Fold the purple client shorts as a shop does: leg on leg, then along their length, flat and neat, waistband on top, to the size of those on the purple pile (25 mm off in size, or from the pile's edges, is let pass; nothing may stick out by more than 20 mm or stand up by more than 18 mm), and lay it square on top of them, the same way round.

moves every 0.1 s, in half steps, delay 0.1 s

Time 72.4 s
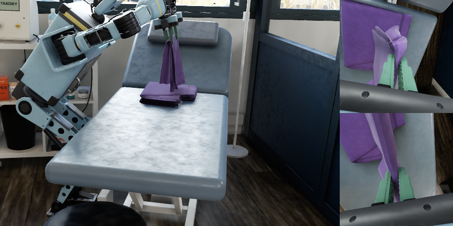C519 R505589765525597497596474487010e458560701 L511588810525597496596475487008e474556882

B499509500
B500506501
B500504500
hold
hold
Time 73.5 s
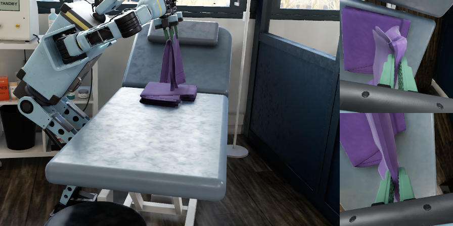C519 R505589769525597497596474487010e458560706 L511589815525597497596475487008e474556887

hold
hold
R514498501500500496500 L512498503500500496500
R528498502498500492500 L526500503498500492500
R534500500499500490500 L534502500499500490500
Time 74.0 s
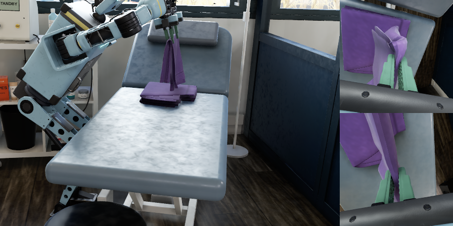C519 R506589769527596497595473487010e458560706 L512588815526596497596474487008e474557887

R536500496499498488500 L536500498499500488500
R538500492499500488500 L538500494499500486500
R540500492497500488500 L540500494499500486500
R544502494497500486500 L544500496499500486500
R546502495499500484500 L546500495499500486500e502500494
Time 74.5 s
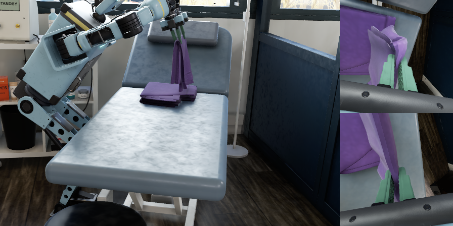C519 R516589768536593495592464488010e460561708 L522589814536593495592463487008e476558886

R546502493499500484500 L548502495497500484500
R548502493497500482500 L550502493497500482500
R552504493497500482500e502502504 L552504495497500482500
R554506493497500480500 L554508493497500480500
R554512493497500478500 L554514493497500478500
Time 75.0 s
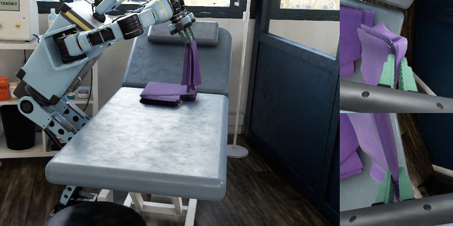C519 R530590766550586493586450489010e461562709 L536590812550587493586450488008e477560884

R554520493497500478500 L556520493497500478500
R554528493499500480500 L554528493497500478500e508516496
R550530493499500480500 L548530493497500480500
R540534494497500482500 L538534494497500484500
R532536496499500486500 L532538496499500486500
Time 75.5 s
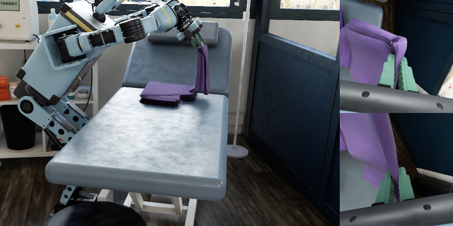C519 R545596764565575491575434490010e463567709 L551596810565575491575434490008e480565883

R524542497499500488500 L526542497499500486500
R520548497499500488500 L520546497499500488500
R514550499e504522496 L514548499498500492500
R508548498500500496500 L508548498
R500542500 L500542500500500498500
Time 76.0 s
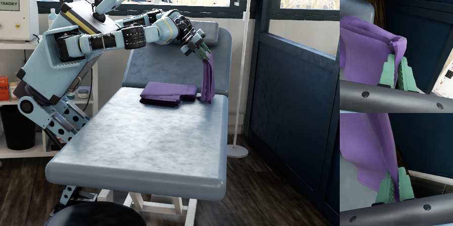C519 R551608764573568490567427491010e464575708 L558608809573568490567426491008e482572883

R492538502 L492540502
R486534503 L486534503e500510508
R482530501 L482532503e497504510
R478528501 L480526503e497506512
R480524501 L480522503
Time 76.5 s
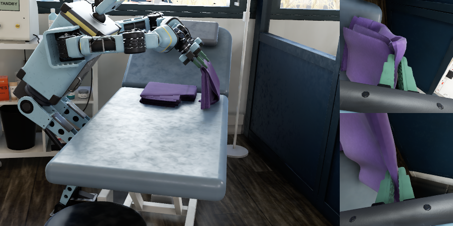C519 R549618764573567490567426491010e465580706 L555618809574567490566426491008e482576884

R488514501 L486514503
hold
hold
hold
hold
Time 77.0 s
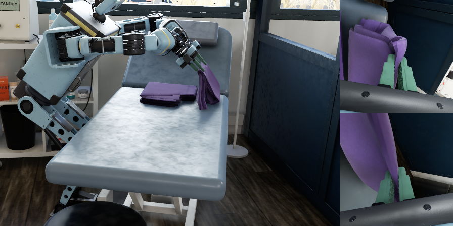C519 R546622764573567490567426491010e464581705 L552622810573567490567426491008e482578886

hold
hold
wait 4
B496500500
B484500500
B468500500
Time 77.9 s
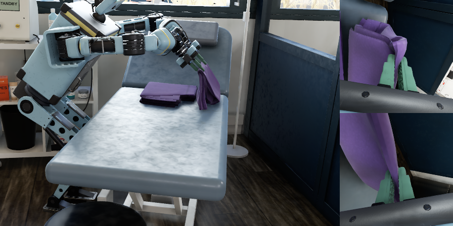C519 R546622764573567490567426491010e464581705 L552622810573567490567426491008e482578886

B455500500
B449500500
B450500500
B459500500
B475500500
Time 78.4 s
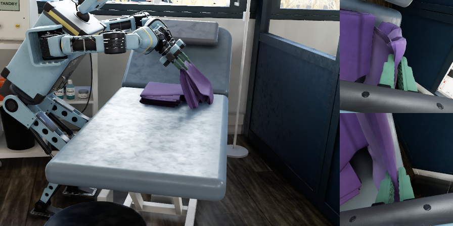C519 R526621767573567490566426491010e441581708 L532621813574567490566426491008e459578889

hold
hold
hold
hold
hold
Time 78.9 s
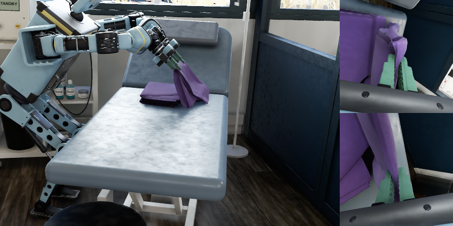C519 R518622768573567490567426491010e435581709 L524622814573567490567426491008e453578890

hold
hold
hold
hold
R490500501 L492502502
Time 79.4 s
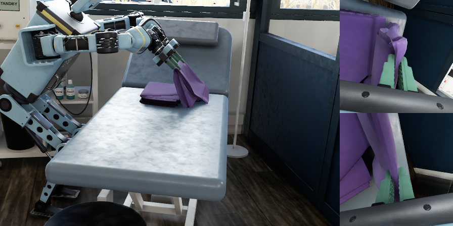C519 R517622768573567490567426491010e435581709 L523622814573567490567426491008e453578890

R482502503 L482504503
R478504503 L478504505
R476506503 L478504505
R474508503 L476506503
R474508503 L474508503
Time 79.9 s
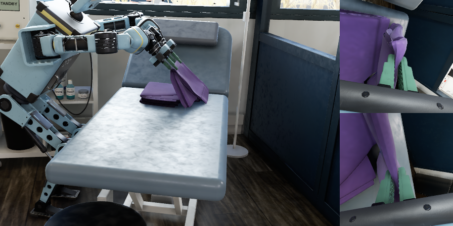C519 R513622769574567490566426491010e434581707 L519622815574567490566426491008e452578892

R472510502 L472510504
R472512504 L472512504
R472512504 L472514504
R470514502 L470514504
R470518502 L470516504e495500512
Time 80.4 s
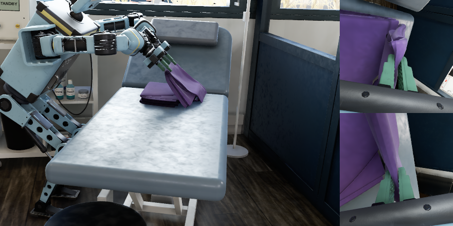C519 R505625770574567490566426491010e434583705 L511626816574567491566426491008e451579895

R470520504500500498500 L470520504500500498500
R470522504 L472524504
R470526502498500498500 L472526504498500498500
R472526502e500506498 L472524502498500498500
R474526503500500496500 L472526504500500496500
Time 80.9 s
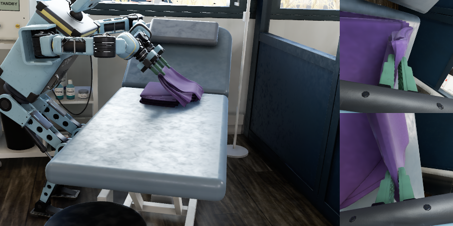C519 R497631771574566490565425491010e433585704 L503631817575566490565425491008e450582897

R474524503500500496500 L472526504
R474524503498500496500 L474526503500500496500
R476526503498500496500 L476526503498500496500e500512502
R476528503500500496500 L478526503498500494500
R478526503500500494500 L478526503500500494500
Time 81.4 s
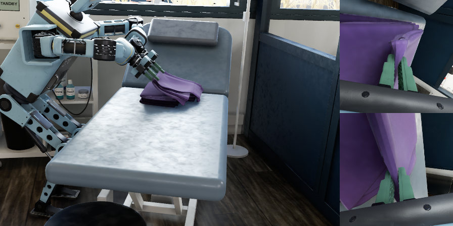C519 R490638772577563489563422492010e433589704 L496639817577563490563422492008e451586898

R480526503498500494500 L480526503500500494500
R480522503498500494500 L480522503498500494500
R480520503 L482520503
R482520503500500498500 L482518503500500496500
R484518503500500496500 L484518503
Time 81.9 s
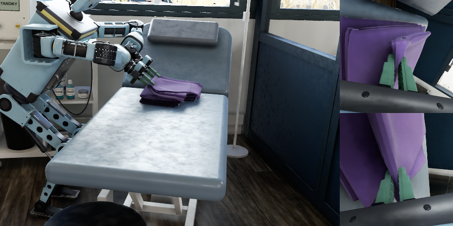C519 R485645773580559489559419492010e434594704 L491645818580559489559419492008e451591898

R484516501 L484516503
R488512501 L486512501
R492506502 L492508502500500498500
R496502500
Re502494500
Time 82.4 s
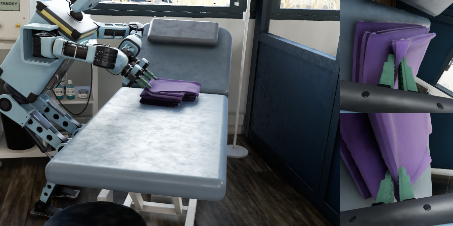C519 R481649773581558489557418492010e434597705 L487649819581557489557418492008e451594898

Le502494500
hold
hold
L498500500
hold
R496502502 L496500504
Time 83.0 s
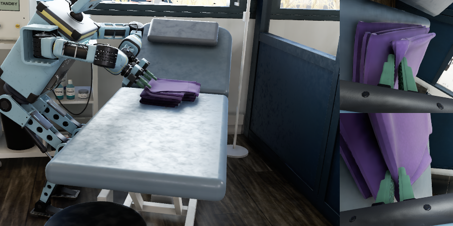C519 R481649773581558489557418492010e434596705 L487649819581557489557418492008e451594897

R496502506 L494502506
R496502506 L496504506
R498500504500500500512 L498500504500500500514
R500494502 L500494502
R500486502500500500526 L500488502500500502522
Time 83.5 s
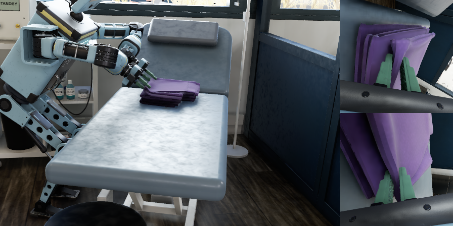C519 R480649774581558489557418492019e435597706 L487649820582557489556418492021e451594898

R496484500 L496486502
R490486501500500500504 L486492503500500502505
R478490503 L476490503
R466492504 L466492504
R456494506 L456494506e500498496
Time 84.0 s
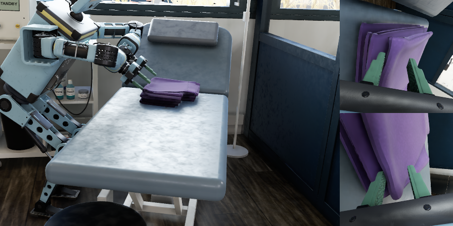C519 R478646775581558489557418492040e435595706 L484646820581557489557418493040e450593899

R452492507500500500505 L452490507500500500504e500496496
R450486507500500504500 L450484505502500504500e502492496
R454478503501500510504 L456478508501500510505e498486500
R464466494503502516500 L467466508503500516500e495466510
R477458485503502522504e489466473 L480458507503500522504
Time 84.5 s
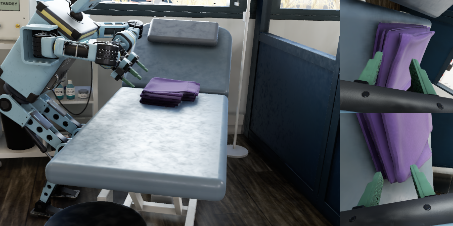C519 R464641776578562490561421492049e435594708 L470642822578562489561421492049e450591899

R491450479503500526500 L494450506505498526500
R503444478502500530504 L508446506504498530504
R515446479504500534500 L518446503504500534500
R525444477504500536504 L530444502504500536504
R537446476504500536500 L540446500506500538500
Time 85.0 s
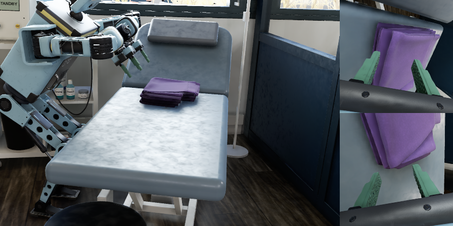C519 R464627771558581492580442489061e431585699 L471627824558581492580441489061e446578904

R543452476504500534504 L544452500504500536504
R539464480504500528500 L540464498502500528500
R535476484503500522500 L536474498503500522500
R533478486503500518500 L534480498503500518500
R537476484503500520504 L538478498503500520504
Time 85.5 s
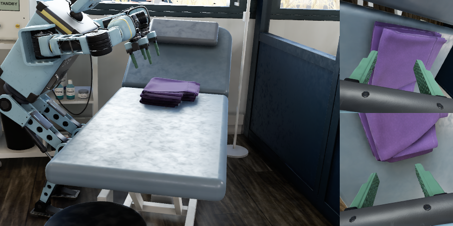C519 R473617765535594495593465488065e429580697 L481617823535594495593465488065e447573901

R551474479503502526500 L554474499505500526500
R564472473502502530504 L566472498504500530504
R562476471502500528500 L566478498504500528500
R554482473503500524505 L558482499503498524504e517490439
R541488474503500518500 L544488500503498518500
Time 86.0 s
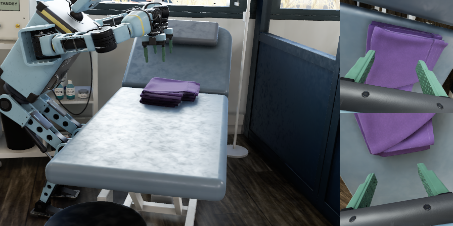C519 R489610758508600499599492487077e433577705 L497610823508600499599492486077e452571889

R527492477501500514500e505482526 L530490502503500512500
R513496487e501482512 L516498501502500506500e503500480
hold
R500502500 L500500502
hold
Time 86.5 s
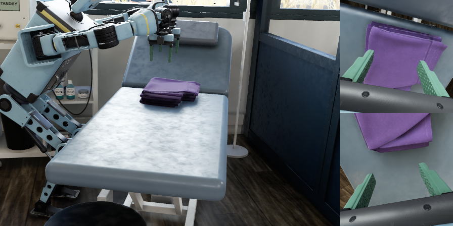C519 R493608755500600500599500487078e434575711 L503608823500600500599500487077e454570880

hold
hold
R502500498 L502500500
hold
R502500500 L502502500
hold
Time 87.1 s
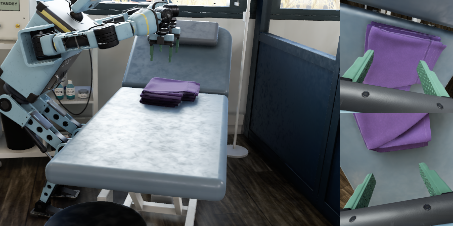C519 R494608755500600500599500487078e434574711 L503608823500600500599500487077e454570880

hold
L499512490
L495526480
L495538474
L494544470
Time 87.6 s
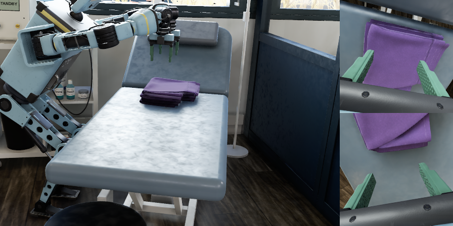C519 R494608755500600500599500487078e434574711 L503612820500600500599500487077e454572879

L492550466
L492552464
L492556462
L492560460e507522474
L492560458
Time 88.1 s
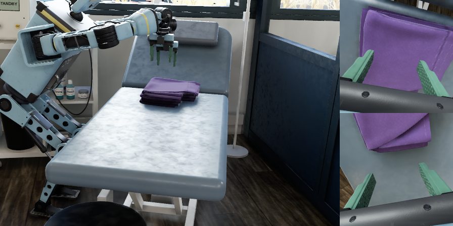C519 R494608755500600500599500487078e434574711 L501627810500600500599500487077e456578874

L492560458
L492558460
L492556464
L494550466
L494544468
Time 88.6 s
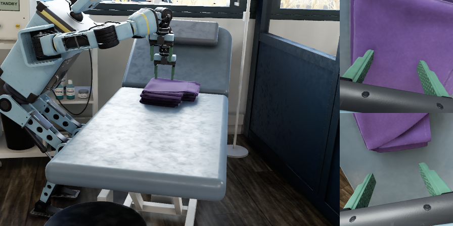C519 R494608755500600500599500487078e434574711 L499641800500600500599500487077e458586866

L495538474
L495530478e499510482
L497518488
hold
hold
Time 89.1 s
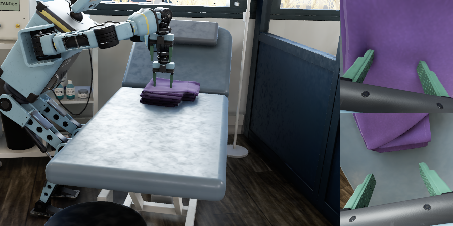C519 R494608755500600500599500487078e434574711 L497650794500600500599500487077e458590860

L500506500
hold
L498506500
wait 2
L500508498
L500510498
hold
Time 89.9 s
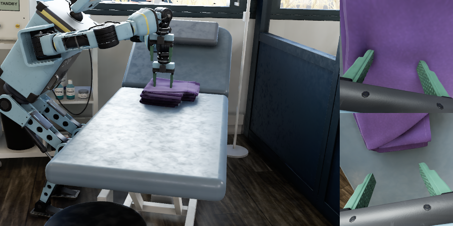C519 R494608755500600500599500487078e434574711 L498650794500600500599500487077e458591860

L498510500
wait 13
L494510502
L492510502
L490508503
L488508505
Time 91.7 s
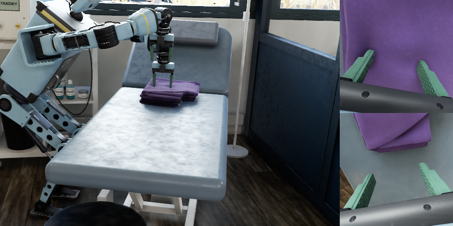C519 R494608755500600500599500487078e434574711 L497650794500600500599500487076e458591860

L488510505
L490510505
L490508507
L492508508
L492508506
